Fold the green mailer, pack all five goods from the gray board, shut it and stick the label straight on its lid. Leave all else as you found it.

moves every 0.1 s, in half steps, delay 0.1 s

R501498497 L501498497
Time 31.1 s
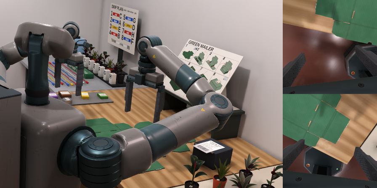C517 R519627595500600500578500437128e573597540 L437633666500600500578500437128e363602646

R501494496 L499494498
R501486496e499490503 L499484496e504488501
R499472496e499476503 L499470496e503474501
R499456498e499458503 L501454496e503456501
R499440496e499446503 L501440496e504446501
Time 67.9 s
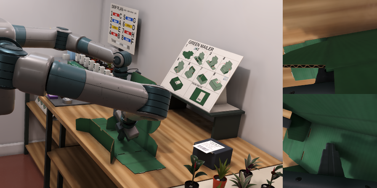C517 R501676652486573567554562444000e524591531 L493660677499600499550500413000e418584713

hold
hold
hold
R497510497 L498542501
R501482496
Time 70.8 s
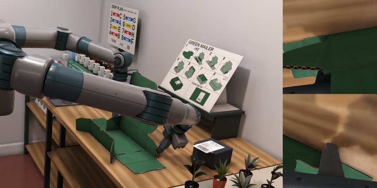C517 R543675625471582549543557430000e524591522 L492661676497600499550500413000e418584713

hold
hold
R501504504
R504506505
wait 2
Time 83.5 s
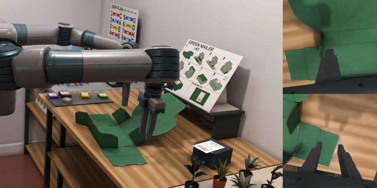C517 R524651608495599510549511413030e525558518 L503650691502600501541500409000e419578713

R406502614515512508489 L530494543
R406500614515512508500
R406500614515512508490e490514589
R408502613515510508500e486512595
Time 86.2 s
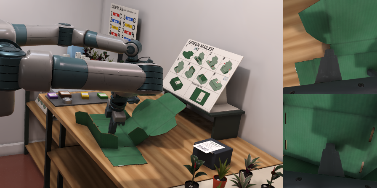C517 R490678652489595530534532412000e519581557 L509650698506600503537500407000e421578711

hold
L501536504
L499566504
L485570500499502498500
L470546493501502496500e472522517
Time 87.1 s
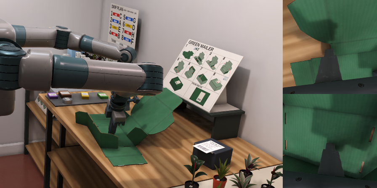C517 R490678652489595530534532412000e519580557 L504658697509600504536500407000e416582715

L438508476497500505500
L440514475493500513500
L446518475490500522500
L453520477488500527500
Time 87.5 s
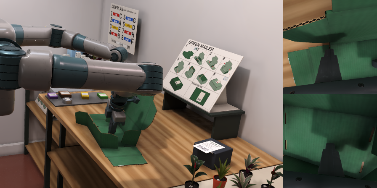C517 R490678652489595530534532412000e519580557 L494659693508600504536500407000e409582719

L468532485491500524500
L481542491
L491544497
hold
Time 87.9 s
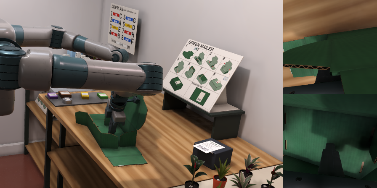C517 R490678652489595530534532412000e519580557 L488661690497600499536500407000e410584718

hold
hold
R499510496 L496542501
R498480494 L498542501
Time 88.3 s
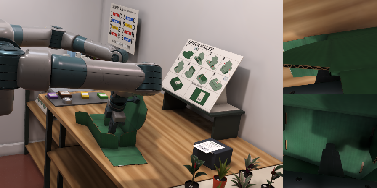C517 R490678652489595530534532412000e519581558 L488661690498600499536500407000e410584718

R500440494 L499542503
R498396494
R503364497e508408479
R507362487498500501514e505404477
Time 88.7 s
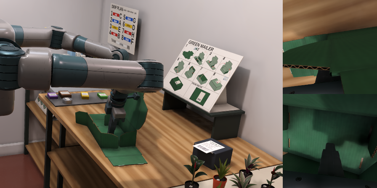C517 R489671651489595529534531411000e520576556 L488661690497600499536500407000e410584718

R522394457493500498500
R542430422486500496526 L498542501
R558466391482500495500
R566486376481500493514
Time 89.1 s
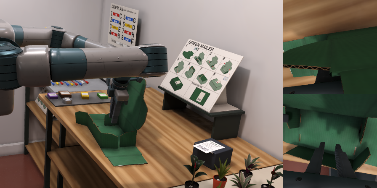C517 R492653646491596527534529411028e521563550 L488661690497600499536500407000e411584717

R568498369479498494500e515474409
R569502367479498494514e511474410
R569504367479500494500
R568510371479500494508
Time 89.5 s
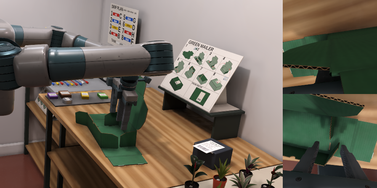C517 R502651626494598517536518408056e524558536 L488661690497600499536500407000e411584717

R562536384481500493500
R551566404484500495500
R534602437e507550481
R519618467493500498500e506560500
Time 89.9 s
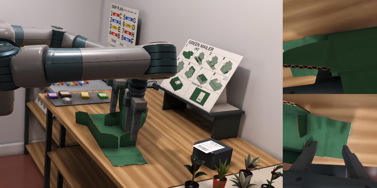C517 R512655607498600508536508407064e525558524 L488661690497600499536500407000e411584718

R508594487 Le510514493
R503556497
hold
R501508502
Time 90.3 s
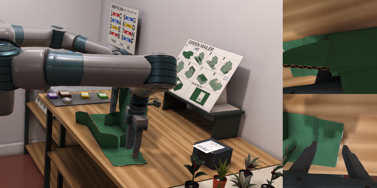C517 R514670602498600505536505407064e526566524 L488661690497600499536500407000e411583718

hold
hold
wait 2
R503502503
R506504505
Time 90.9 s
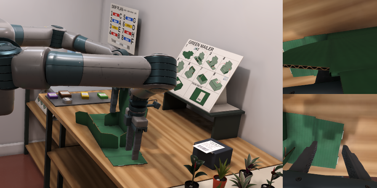C517 R514671602499600505536505407064e526566524 L488661690497600499536500407000e411583717

hold
hold
hold
hold
R494500506500516500500
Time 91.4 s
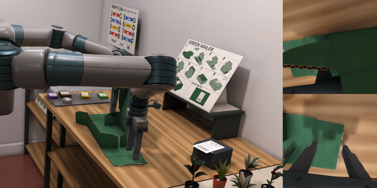C517 R515671603498600505536505407064e526566524 L488661690497600499536500407000e411583717

R484500509500532500500
R476500512500546500500
R475500512500550500497
R475500514500552500500
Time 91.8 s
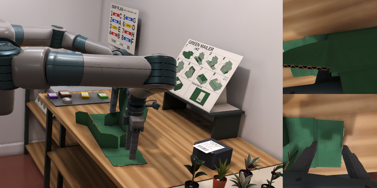C517 R512671604499600505521505402062e526566525 L488661690497600499536500407000e411583717

R475500514500552500500
R475500514500552500500
R475500514502552499500e498498520
R475500514503552501500
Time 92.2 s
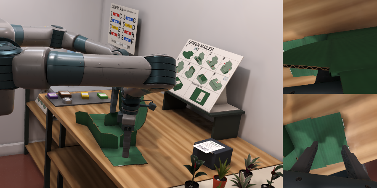C517 R508671606501600505493505400061e526567528 L488661690497600499536500407000e411583717

R475500514503552501497
R475498512501552502500
R475498512500552500500
R475500512500552500500
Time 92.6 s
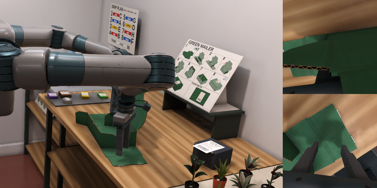C517 R504670607503600506465506407058e525567530 L488661690497600499536500407000e411584718

R473500513500552500500
R475500512500554500500
R475500512500554500497
R475500512500554500500e497502524
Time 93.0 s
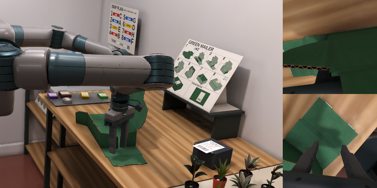C517 R500670609504600505440507421058e525568534 L488661690497600499536500407000e411584718

R475500514500552500500
R475500514500552500500
R475500512500552500500
R475500512500552500500
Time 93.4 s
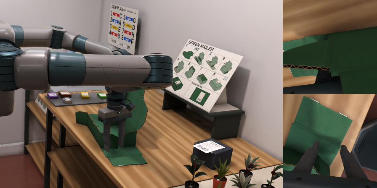C517 R496670611506600504420507441055e524569538 L488661690497600499536500407000e411584718

R473500515502550499500
R475500533500536500500
R475500552500520500497
R472500572500508500497e482504575
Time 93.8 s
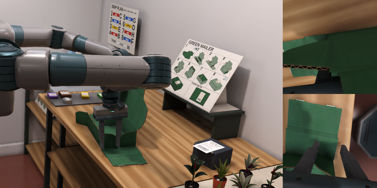C517 R492670614507600503408507463055e524570542 L488661690497600499536500407000e411584718

R473502580e475504581
R473500580
R473504574500500500486
R474500558
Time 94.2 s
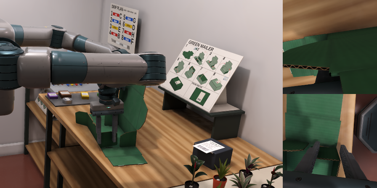C517 R487670625507600502407507465040e520571554 L488661690497600499536500407000e411583717

R477500547502500499486
R478502530
R479502519503500501485
R480504509
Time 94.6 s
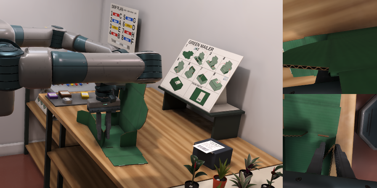C517 R483670632507600502407507465014e517572561 L489661690497600499536500407000e411584717

R483502507503500501494
R485504505502500499494
hold
R494504506
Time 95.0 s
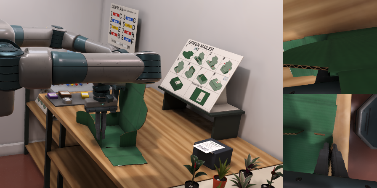C517 R480670631506600502407507465007e517573563 L489661690497600499536500407000e411584717

R497504505502498499509
R502502506
R509502503500498500519
R518500498
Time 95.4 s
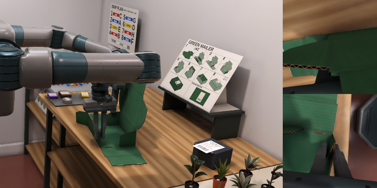C517 R480670632507600503407507465031e517573564 L489661690497600499536500407000e411583718

R525498494500500500516
R533498479
R537498463
R539500439
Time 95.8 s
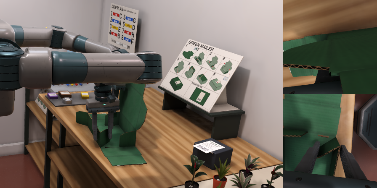C517 R483670631507600503407508465052e518572561 L489661690497600499536500407000e411583718

R542500420500498500504e527486420
R546500401498494501500
R551498398498486501500
R546500420499474503500
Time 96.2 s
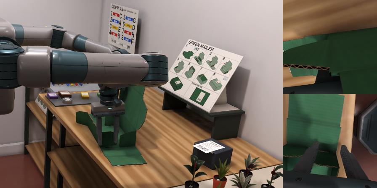C517 R490670618507600503407508463056e522570550 L489661690497600499536500407000e411583717

R539500450499464503500
R530502476498456501500
R527502487498452501503
R525502492500450500500
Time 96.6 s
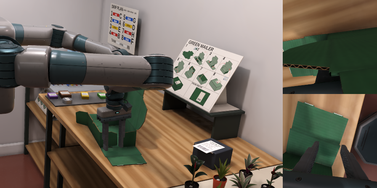C517 R496670610506600504416507446056e524569537 L489661690497600499536500407000e411582717

R525502492500450500500
R525504492500448500500
R525504492498450501500e502490480
R525504492498450501500e500490487
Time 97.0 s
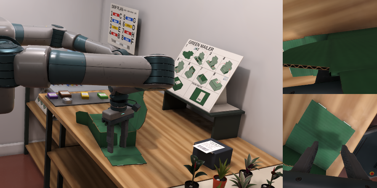C517 R500670608505600505434507425059e525568534 L489661690497600499536500407000e411582717

R525502492498450501503
R527500492500450500500
R525502492500450500500
R527504492500450500500
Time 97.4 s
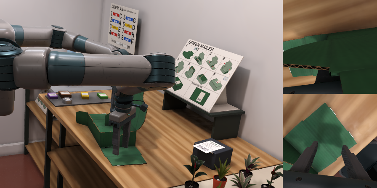C517 R504670607503600506457506410062e525567531 L489661690497600499536500407000e411583718

R525504492498448501500
R524504490498448501500
R524502490498448501500
R525502492500450500500e500492487
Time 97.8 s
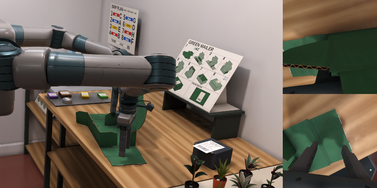C517 R507671605501600506483506402062e526567528 L489661690497600499536500407000e411583718

R525502492500450500500e500494487
R525504492500450500500
R527504492498450501503
R527504492498450501500
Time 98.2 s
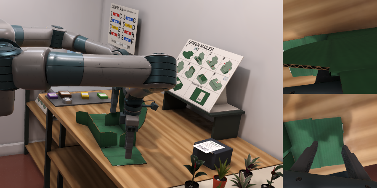C517 R511671604500600506511506401062e526566526 L489661690497600499536500407000e411583718

R524502490498452501500
R517502495500464500500
hold
hold
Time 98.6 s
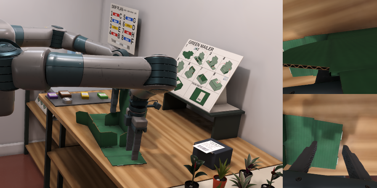C517 R514671602498600505534505406065e526567524 L489661690497600499536500407000e411583718

hold
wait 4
R498522501500502500500
R496540499
R496550499
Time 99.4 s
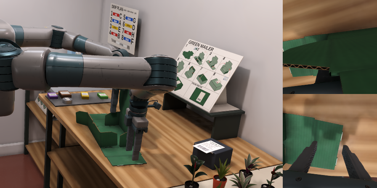C517 R515671602498600505536506407065e526567523 L489661690497600499536500407000e411583718

R496542501500502500500
R499526503
R499514504
R497506511
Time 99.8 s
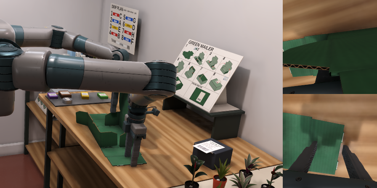C517 R514678602498600505535506406065e526571525 L489661690497600499536500407000e411583718

R495506518e498498521
R494504521500500500500e499500523
Re499498517 Le508514493
hold
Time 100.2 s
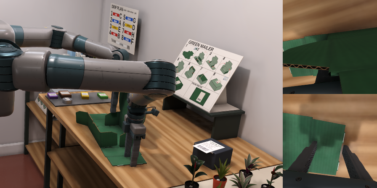C517 R513678603499600504534504406065e526571527 L489661690497600499536500407000e411584718

hold
hold
hold
R497494509
R497486511
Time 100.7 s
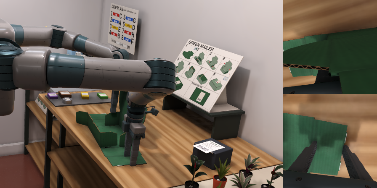C517 R513678604499600504534504406066e526571528 L489661690497600499536500407000e411583718

R496474514
R495464518
R493460523
R491458526503500501497
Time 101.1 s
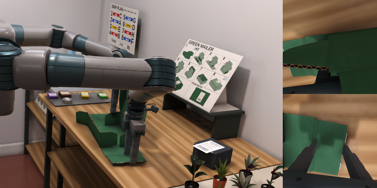C517 R513675604499600504534504406067e526569528 L489661690497600499536500407000e411583718

R491460530
R490464535
R487468538
R488468535505500503491
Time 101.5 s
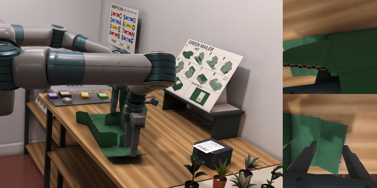C517 R512669606499600502534503406066e525565529 L489661690497600499536500407000e411583718

R498458507507500502500
R509454474509498503470
R517470440512500505500
R515498422514500504476e501500384
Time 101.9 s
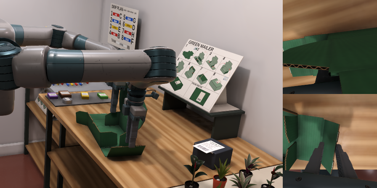C517 R512662606499600504534505406030e525562528 L489661690497600499536500407000e411583717

R511530417514500504500
R505554423512500505495
R501582445
R499596471505500503500
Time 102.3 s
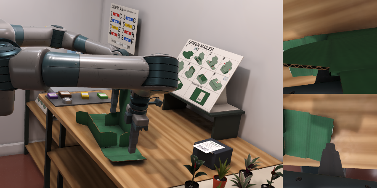C517 R514666594496599512534512407000e525563511 L489661690497600499536500407000e411583718

R499580490
hold
hold
hold
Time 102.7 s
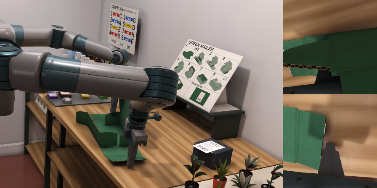C517 R514677591496599513534514407000e525572508 L489661690497600499536500407000e411583718

hold
hold
R494502514 L496542499
R489498525 L498542501
R486480530503500501500e502488525
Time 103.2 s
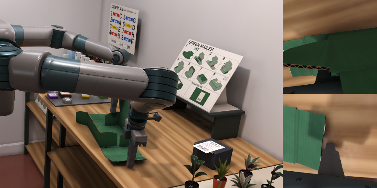C517 R514678591496599513534514407000e525572508 L489661690497600499536500407000e411583718

R488458529505500503500
R489436533509500503500
R487422540513500507512
R485416547516500505500
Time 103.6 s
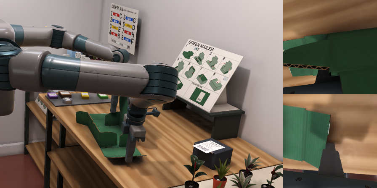C517 R511673595495599515534516407000e525569510 L489661690497600499536500407000e411583717

R483414554519500507521
R481420559521500508500e497474490
R478428564522500510518
R477444572526500509500
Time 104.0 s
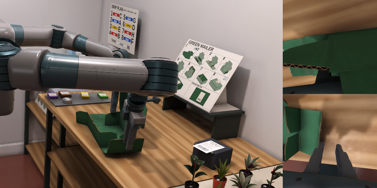C517 R509659602492597524533525409030e525565508 L489661690497600499536500407000e411583717

R473462580528500510512
R472484589528500510500
R470500596526500511507e505534536
R467518601526500511500e505544549
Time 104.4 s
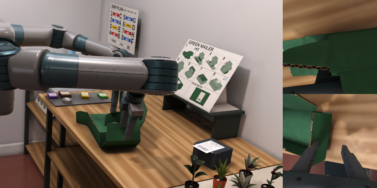C517 R505652613487592537532539414059e525565509 L489661690497600499536500407000e411583717

R466530603524500509500
R469544587514500504500
R477548568502500499493
R485544545490500495500
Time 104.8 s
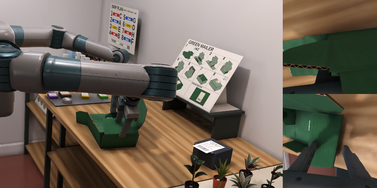C517 R499655628482586548530551419066e526572517 L489661690497600499536500407000e411583717

R491536526482502489495
R494528514477502486500
R496526508474500485495
R497522505470500484500
